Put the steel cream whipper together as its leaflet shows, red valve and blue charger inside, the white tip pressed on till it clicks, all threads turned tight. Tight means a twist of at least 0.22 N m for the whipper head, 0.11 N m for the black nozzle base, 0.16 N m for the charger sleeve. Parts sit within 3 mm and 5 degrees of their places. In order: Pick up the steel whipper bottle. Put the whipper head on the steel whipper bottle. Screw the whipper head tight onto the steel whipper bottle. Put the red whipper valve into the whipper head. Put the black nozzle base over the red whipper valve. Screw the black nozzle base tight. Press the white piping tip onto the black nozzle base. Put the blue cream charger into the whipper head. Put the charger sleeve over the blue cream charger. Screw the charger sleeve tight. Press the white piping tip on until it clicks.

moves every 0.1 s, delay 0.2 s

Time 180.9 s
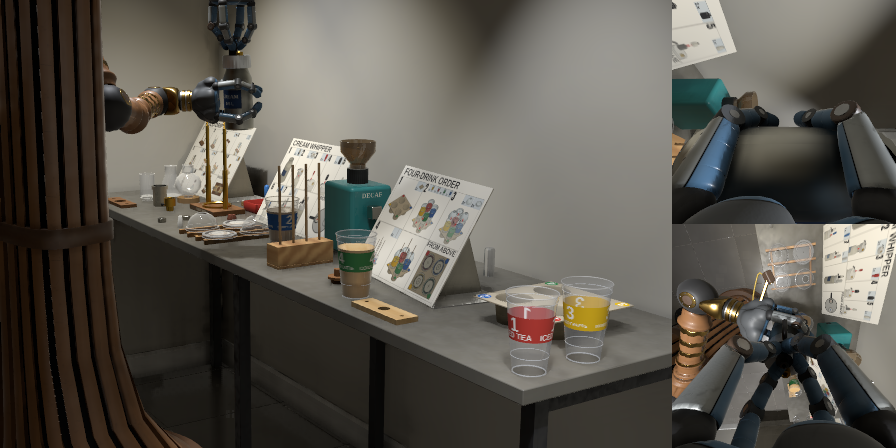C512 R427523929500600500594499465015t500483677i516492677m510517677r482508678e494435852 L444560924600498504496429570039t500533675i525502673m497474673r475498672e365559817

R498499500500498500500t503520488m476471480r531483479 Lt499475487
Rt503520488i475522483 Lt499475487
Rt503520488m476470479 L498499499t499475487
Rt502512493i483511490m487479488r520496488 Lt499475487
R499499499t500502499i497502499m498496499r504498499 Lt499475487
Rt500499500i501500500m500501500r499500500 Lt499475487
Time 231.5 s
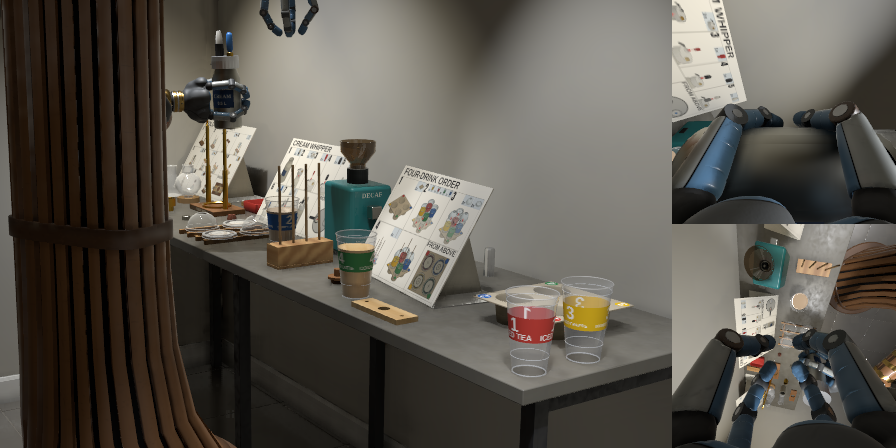C512 R472515915507599512401506508041t500470679i531500679m500530679r470500679e543453831 L434561946595497532476429566035t500531675i521506670m495477670r478492670e388559822

R541522477498502500500e508522453 L497497499499500502500
R541522478e505522454 L497497499
R542523477499501500500e501520454 L497497499499500502500
R542522477499502500500e499517454
R542522477499502500500e497518457
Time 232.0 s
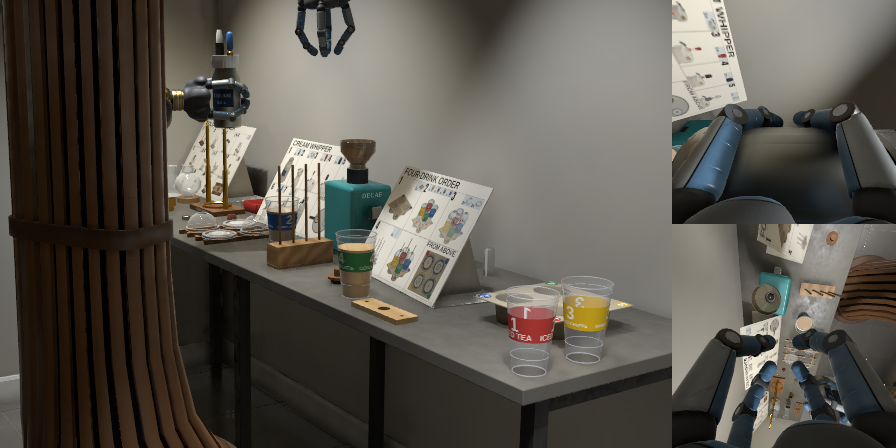C512 R494526903506599510401505511041t500470679i531500679m500530679r470500679e546463810 L433560946595498531476429567035t500532675i521506670m495477670r478492670e387559822

R542522477499502500500e495518461
R543522477499502500500e494517461
R542522477499502500500e493515465
R542522477499502500500e492512469
R541522477499502500500e492513472 Le501505500
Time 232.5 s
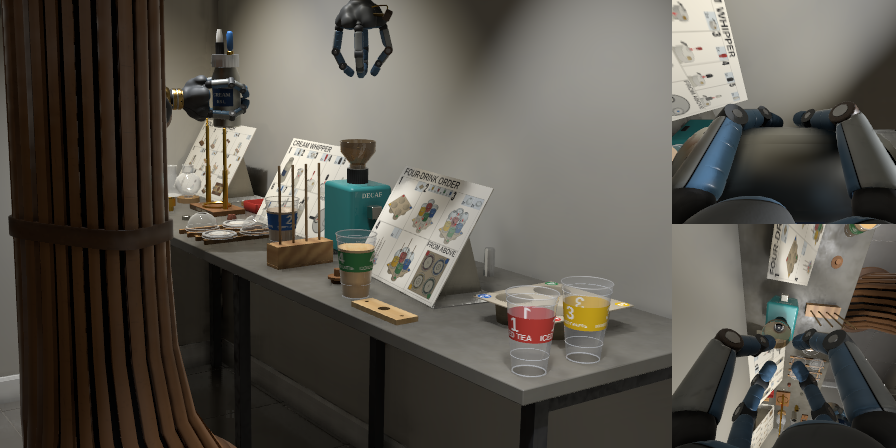C512 R521541890504600508401503514041t500470679i531500679m500530679r470500679e543474782 L433560946595499531477429567035t500532675i521506670m495477670r478492670e387559822

R542521477e491512474
R542522477499501500500 Le500496500
R542523477498502500500 L498499499
R542523477e494510486
R543521478499502499500e494507486
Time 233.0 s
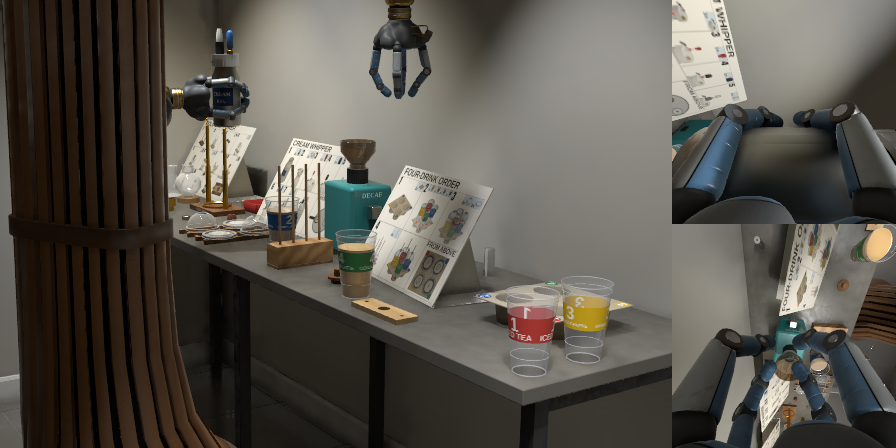C512 R544554877502600505401501517041t500470679i531500679m500530679r470500679e539482768 L433560946595499531477429567035t500532675i521506670m495477670r478492670e387560822

R542522477e495510491
R542522477499502500500e496511493
R542522477499502500500e497512496
R541524478499502499500e498512499
R540526479499502499500e500511503
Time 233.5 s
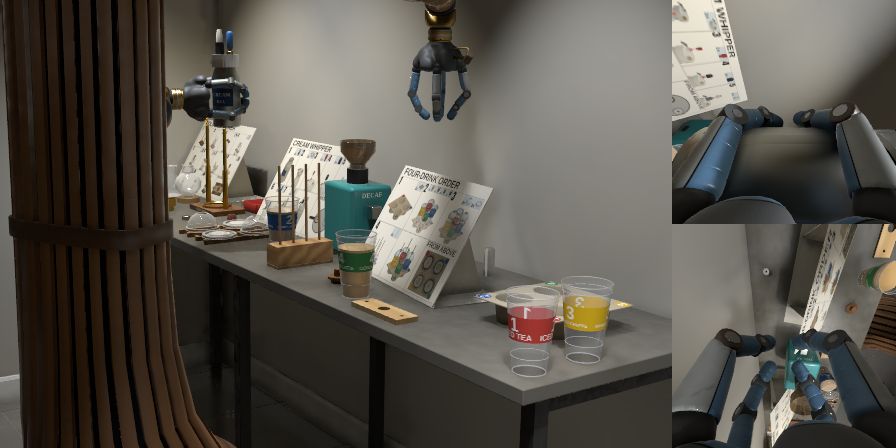C512 R566565866501600503402500519041t500470679i531500679m500530679r470500679e536485764 L433560946595499532477429567035t500532675i521506670m495477670r478492670e387559822

R536531481
R531536483499501499500
R524541488499501499500
R517545492e500523512
R509548496e499524512 Lt499481491i483490491
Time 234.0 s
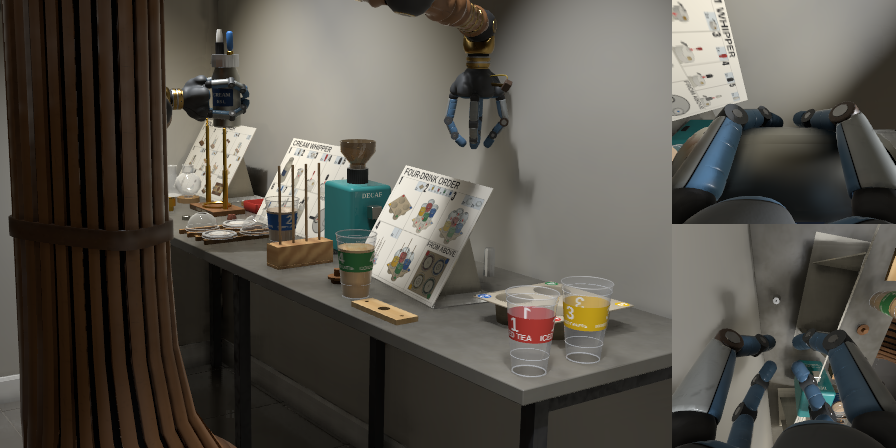C512 R588582854500600502402499522041t500470679i531500679m500530679r470500679e535493764 L433560946595499532477429567035t500532675i521506670m495477670r478492670e387560822

R503549498e498527512
R499550500e497529513
R498550501e496530515
R498550502e496529517
R498549502e496527518 Lt499481491i484490492
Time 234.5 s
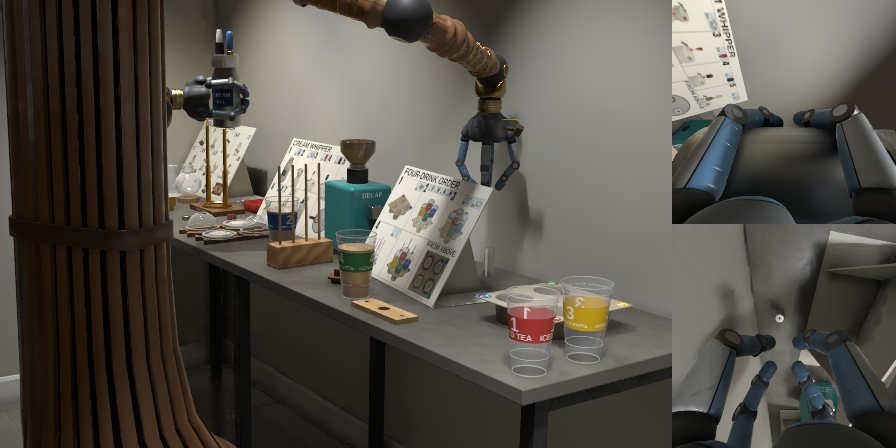C512 R593609852499600501403499522041t500470679i531500679m500530679r470500679e535507770 L433560946595499532477429567035t500532675i520506669m495477670r478492670e387560822

R498541502 Lt499481491
R497531502 Lt499481491
R497516501 Lt499481491
R498504500 L498498499500500501500t499481491
Lt499481491r518510491
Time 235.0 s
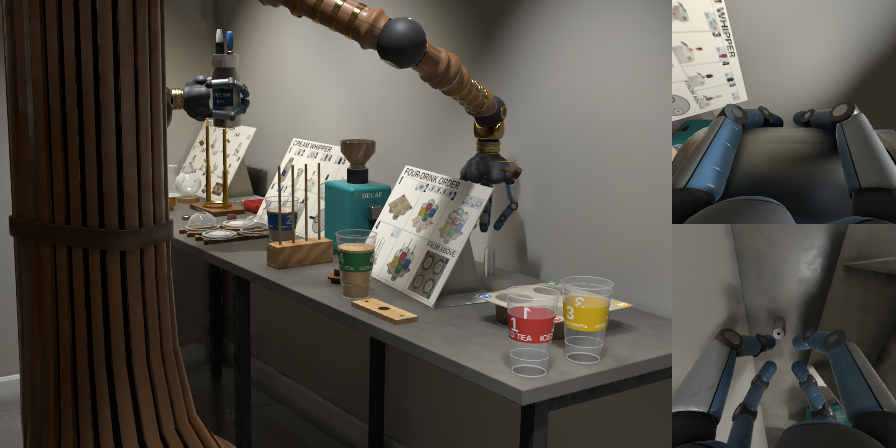C512 R594633852500600501403500522041t500470679i531500679m500530679r470500679e532520778 L433560946595499532477429567035t500532675i520506669m495477670r478492670e387559822

Lt499481491
Lt499481492i484490493
Lt499481491r517510492
Lt499481491r517510493
hold
hold
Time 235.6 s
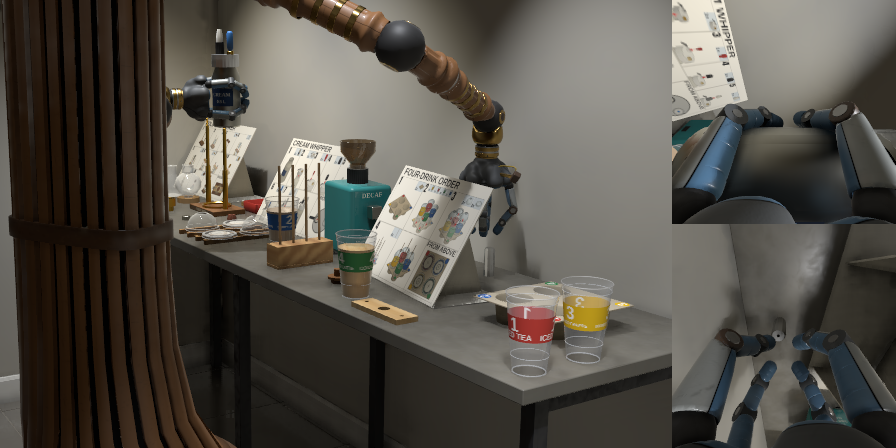C512 R593635852501600501403500522041t500470679i531500679m500530679r470500679e532521778 L433560946595499532477429567036t500532675i521506670m495477670r479492669e387559822

hold
hold
R499497499
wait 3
R503509499
R507519498
R507522498
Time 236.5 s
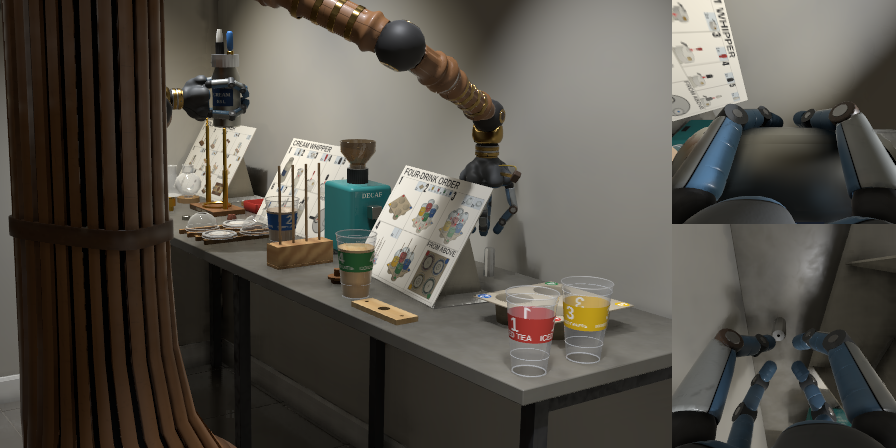C512 R594635852501600501403500522041t500470679i531500679m500530679r470500679e532520778 L433560946595499532477429567035t500532675i521506670m495477670r478492670e387559822

R505520499
R502517499
R499513500
R499506499
hold
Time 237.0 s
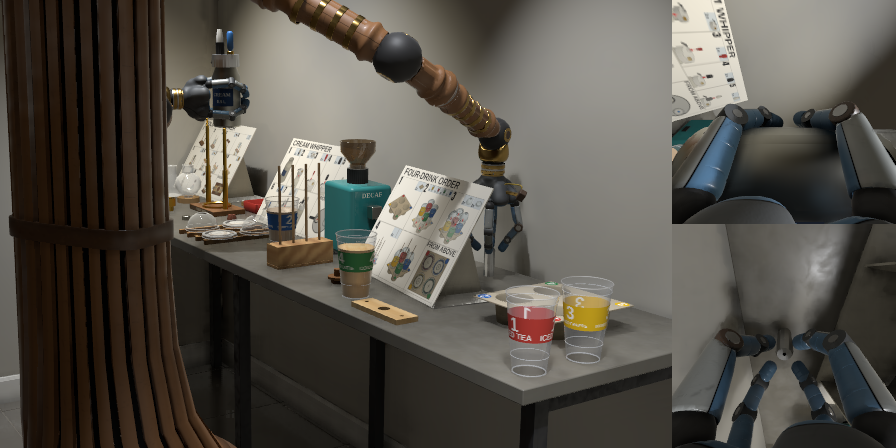C512 R597647852500600501403500522041t500470679i531500679m500530679r470500679e531527785 L433560946595499532477429567035t500532675i521506670m495477670r478492670e387559822

hold
Rt500502500i498500500m500498500r503500500
Rt500504500i496500500m500495500r506500500
Rt500504500i496500500
Rt500504500i495500500m500495500r506500499
Rt500504500i495500500m500495500r506500499
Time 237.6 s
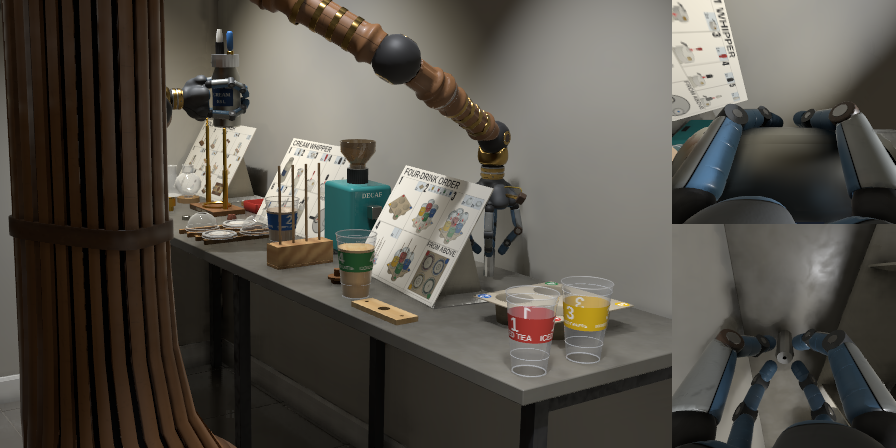C512 R597648852501600501403500522036t500472679i528500679m500528679r473500679e530528786 L433560946595499532477429567035t500532675i521506670m495477670r478492670e387559822

Rt500504500i495500500m500495500r505500500
Rt500504500i495500500m500495500r505500500
Rt500504500i499500500m500495500r500499500
Rt500501500i498500499m500498499r502500499
Rt500505497i490500495m500490495r510500495
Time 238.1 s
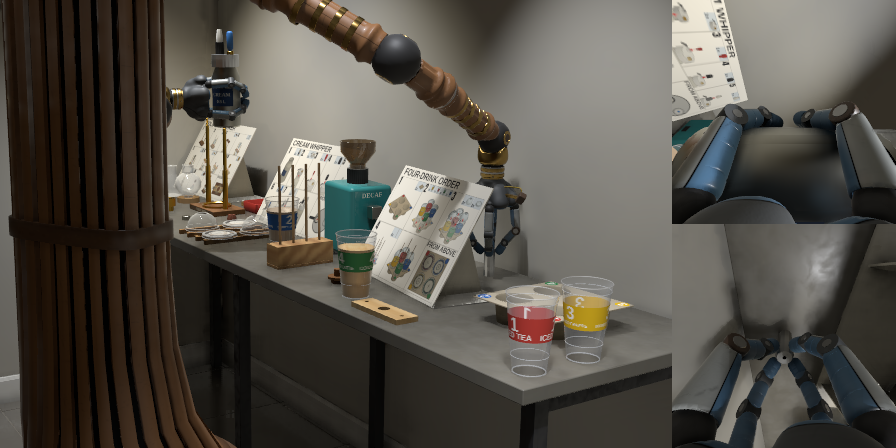C512 R597648852501600501403500522025t500478679i524500680m500522680r479500679e530528786 L433560946595499532477429567035t500532675i521506670m495477670r478492670e387559822

Rt500510494i482500491m500483490r518500491
Rt500514492i478500488m500479488r521500488
hold
Ri480500489 Lt499481491i483490491
Rt500512493
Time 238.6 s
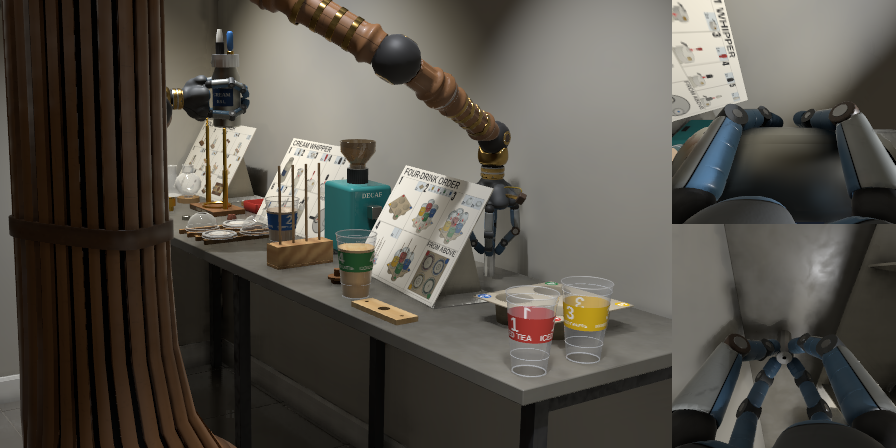C512 R597648852501600501403500522022t500479678i522500679m500520678r481500679e530528786 L433560946595499532477429567035t500532675i521506670m495477670r478492670e387559822

Rm501481489
hold
R498495499e503496502
R498477499e505487493
R499457499e507479485
R499445499e507474481 Lt499481491i484490492
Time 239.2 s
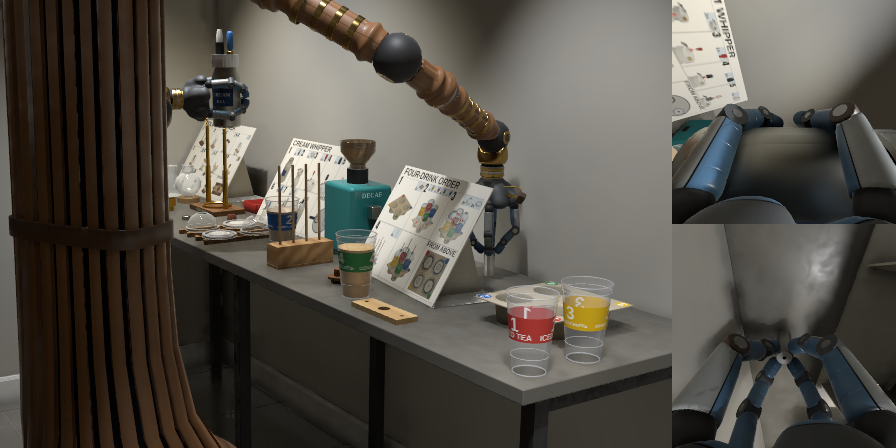C512 R597646852501600501403500522022t500479678i522500679m500520678r481500678e531527786 L433560946595499532477429567035t500532675i520506669m495477670r478492670e387559822

R498443499e507472483 Lt499481491
R499442499e507471485 Lt499481491i484490493
R499442499e506472487 Lt499481491
R498442499e506472489 Lt499481491r518510492
R499442499e505471490 Lt499481491i483490492
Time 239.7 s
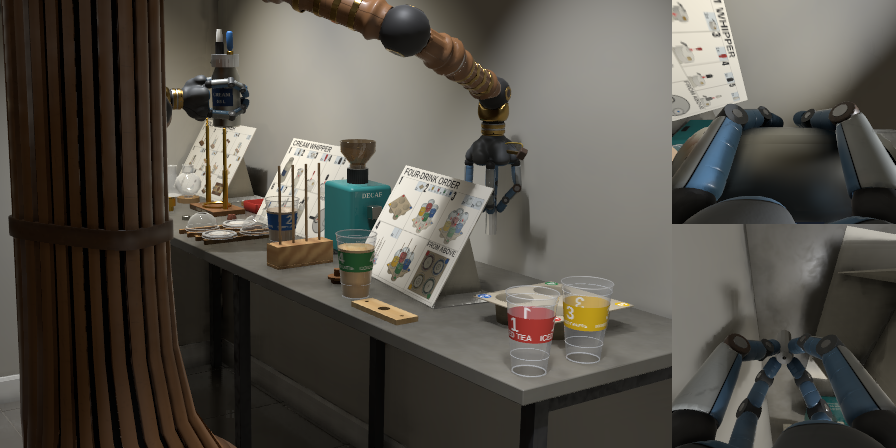C512 R597618851502600501403501523022t500479678i522500679m500520678r481500678e534513774 L433560946595499532477429567035t500532675i521506670m495477670r478492670e387559822

R498442499e505472493 Lt499481491
R497442499e504471493 Lt499481491
R494443501e504471495 Lt499481491
R490443503500499501500e503472495 Lt499481491
R485445507500498501500e502474496 Lt499481491
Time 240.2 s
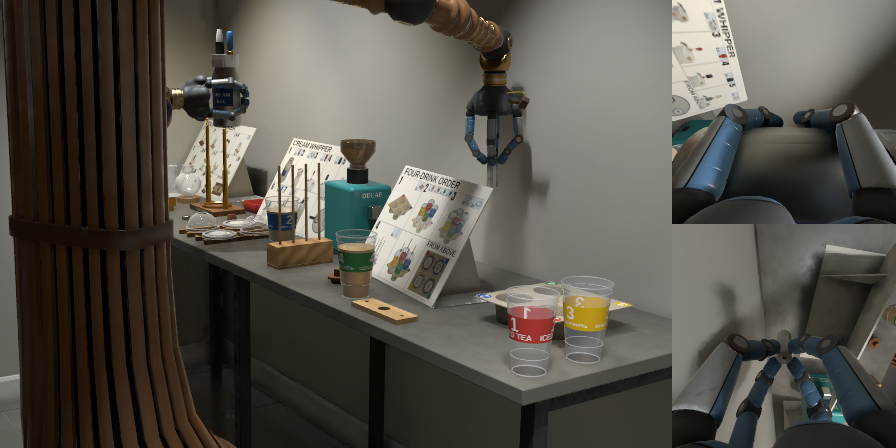C512 R596587851501600501403501523022t500479678i522500679m500520678r481500678e536496767 L433560946595499532477429567036t500532675i521506670m495477670r478492670e387559822

R478448510500497501500i480499489r520502489e501475496 Lt499481491
R470453514500493501500e502476499 Lt499481491
R464458516500489501500 Lt499481491
R459465519500487501500 Lt499481491
R456469522500487501500e503486506 Lt499481491
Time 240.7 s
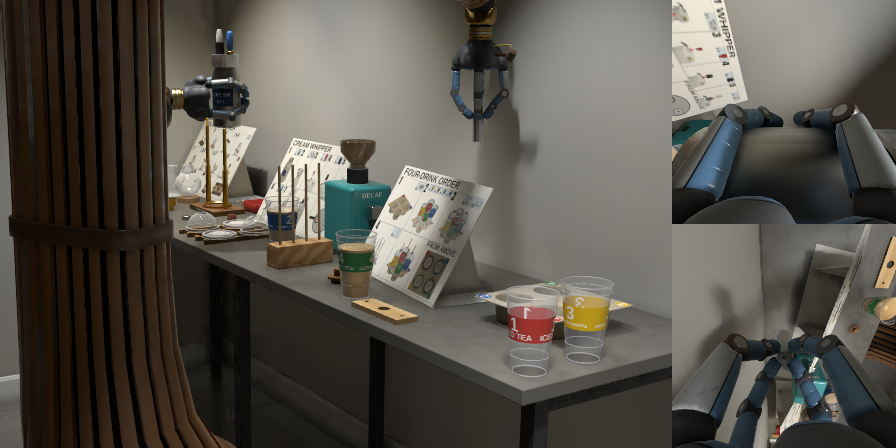C512 R585561856501600501401501515022t500479678i522499679m500520678r481500678e536481763 L433560946595499532477429567036t500532675i521506670m495477670r478492670e387560822

R454473523500487501500e505486509 Lt499481491
R453474523500486500500e505488512 Lt499481491
R453476523500486501500e505488512 Lt499481491
R453475522500487501500 Lt499481491
R452475522500487501500 Lt499481491
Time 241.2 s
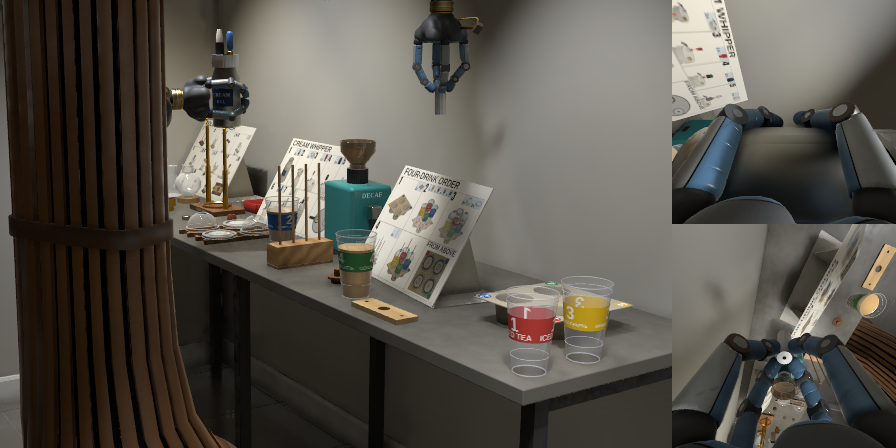C512 R562545868502600501401502490022t500479678i522499679m500520678r481500678e537473765 L433560946595499532477429567036t500532675i521506670m495477670r478492670e387559822

R453475523500487501500e507487520 Lt499481491
R453476523500487501500 Lt499481491
R453475523500486501500 Lt499481491i483490491
R453476523500486500500e507487529 Lt499481491
R453476523500487500500e507486531 Lt499481491
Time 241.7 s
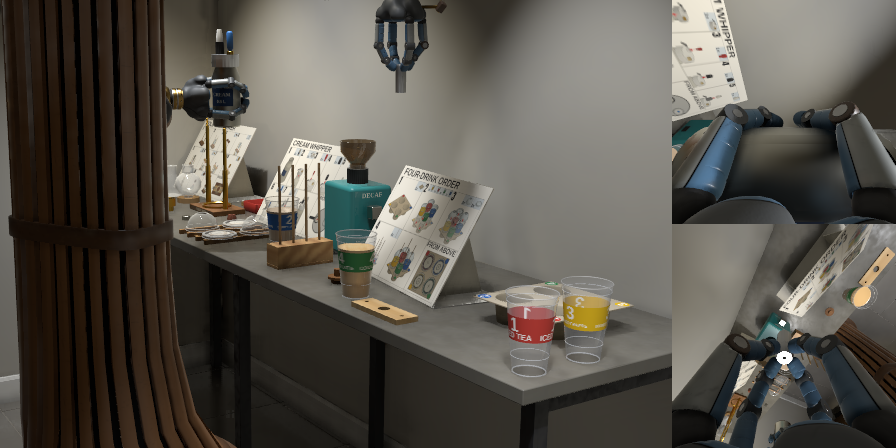C512 R537533881501600501406501466022t500479678i522499679m500520678r481500678e541465774 L433560946595499532477429567036t500532675i521506670m495477670r478492670e387559822

R452475523500487501500e506486535 Lt499481491i484490492
R453475522500487501500i479500488r519500489e505488537 Lt499481491
R453476522500487501500e504489538 Lt499481491
R453476523500487501500e502486541 Lt499481491
R453476523500487501500e500485543 Lt499481491
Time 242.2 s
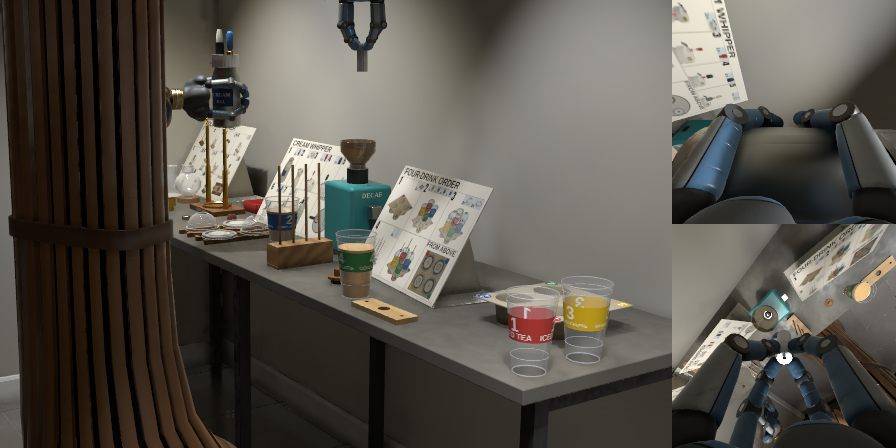C512 R513520893501600501417502444022t500479678i522499679m500520678r481500678e544457792 L433560946595499532477429567035t500532675i520506669m495477670r478492670e387559822

R453476522500487500500e499486543 Lt499481491
R453476522500487500500e496486546 Lt499481491
R453476522500487501500e494487546 Lt499481491
R453476522500487501500e491487547 Lt499481491i484490493
R453476522500487500500e489486547 Lt499481491
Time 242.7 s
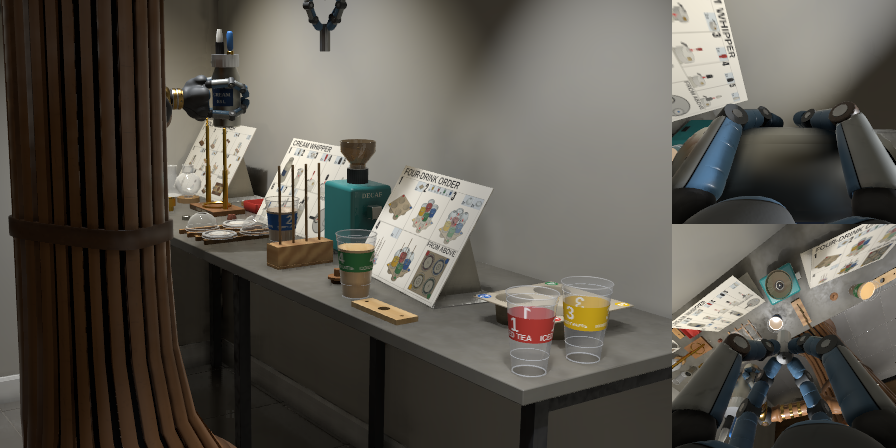C512 R488507906501600501434502425022t500479678i522500679m500520678r481500678e543448816 L433560946595499532477429567035t500532675i520506669m495477670r478492670e387559822

R452477522500487500500e486487548 Lt499481491
R452479521500487501500e483488547 Lt499481491i483490492
R450482520500487501500e481489546 Lt499481491
R449484520501487500500e478490546 Lt499481491
R449487518501487500500e476492545 Lt499481491
